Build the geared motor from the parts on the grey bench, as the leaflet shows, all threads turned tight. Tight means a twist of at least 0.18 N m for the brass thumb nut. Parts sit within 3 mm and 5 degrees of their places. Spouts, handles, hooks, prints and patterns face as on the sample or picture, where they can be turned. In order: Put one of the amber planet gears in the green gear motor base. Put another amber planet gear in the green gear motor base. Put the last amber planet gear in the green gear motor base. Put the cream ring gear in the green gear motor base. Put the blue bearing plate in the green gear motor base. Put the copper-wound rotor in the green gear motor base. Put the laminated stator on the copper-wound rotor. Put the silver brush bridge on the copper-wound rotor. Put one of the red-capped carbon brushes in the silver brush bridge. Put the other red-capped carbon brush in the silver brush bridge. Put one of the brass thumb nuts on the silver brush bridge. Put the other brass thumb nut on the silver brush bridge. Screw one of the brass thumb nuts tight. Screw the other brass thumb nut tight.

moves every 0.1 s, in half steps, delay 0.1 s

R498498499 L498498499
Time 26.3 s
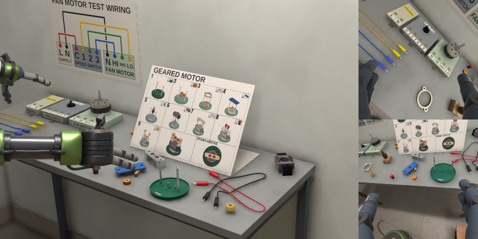C523 R446668584524557578592513462126t500425646i512574647m488574647e367616514 L363669715527574561594467498126t500575645i512426647m488426647e317615598

R498498499497500500500
R500498497492502501500
R501498496482504501500
R502498494470506502500
R506496492459508504500
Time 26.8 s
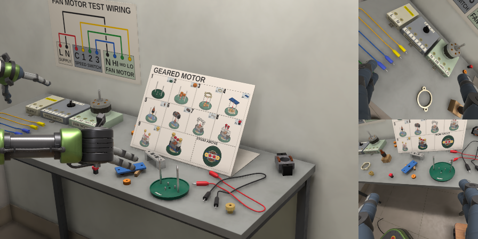C523 R446668584524560576591512461126t500425646i512574647m488574647e367616514 L363668715527574561594467498126t500575645i512426647m488426647e317615598

R511494489449512503500
R516494482442516506500
R523494477438518505500
R534496463441522504500
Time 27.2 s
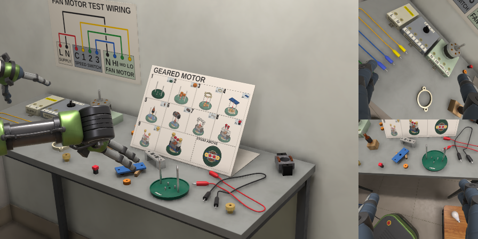C523 R447668582526575561589505456126t500425646i512574647m488574647e367616515 L363668715527574561594467498126t500575645i512426647m488426647e317615598

R546498447446524504500
R558502429458526502500
R569504414472528501500
R574508408484528501500
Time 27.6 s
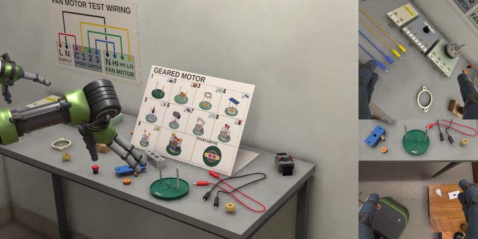C523 R454668575529591530583491445126t500425646i512574647m488574647e371616517 L363668715527574561594467498126t500575645i512426647m488426647e317615598

R571510409494526501500
R563508420496524502500
R552508434496520502500
R537506453493516502500
